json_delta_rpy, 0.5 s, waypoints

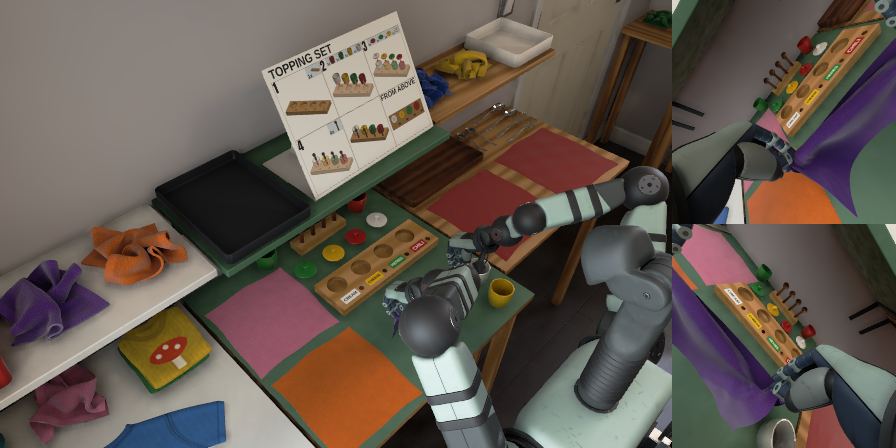R 478 -221 145, 0 0 -100, 100 -1 0, 0, tips 14 37 102, 18 49 107, 3 48 105, -11 41 103. L 477 -14 145, -1 0 -100, -100 0 1, 0, tips 16 -46 100, 18 -53 107, 4 -40 102, -10 -42 102. Base. Camera -8 626 1165, 54 -49 -69, -68 -73 -1

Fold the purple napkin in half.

{"right": {"position": {"x": 0.7, "y": -0.1, "z": -0.6}, "thumb": {"thumb_x": 3.2, "thumb_y": 26.8, "thumb_z": -16.3}, "index": {"index_x": -1.6, "index_y": -26.4, "index_z": -13.2}, "middle": {"middle_x": 0.8, "middle_y": -9.2, "middle_z": -4.5}, "ring": {"ring_x": 0.1, "ring_y": 0.3, "ring_z": -0.2}}, "left": {"position": {"x": 1.7, "y": 0.2, "z": -0.5}, "rotation": {"roll": 0.0, "pitch": -0.2, "yaw": 0.1}, "thumb": {"thumb_x": 2.0, "thumb_y": -22.0, "thumb_z": -15.0}, "index": {"index_x": -2.0, "index_y": 28.0, "index_z": -13.0}, "middle": {"middle_x": -0.1, "middle_y": 3.9, "middle_z": -1.9}, "ring": {"ring_x": 0.0, "ring_y": 1.0, "ring_z": 0.0}}}
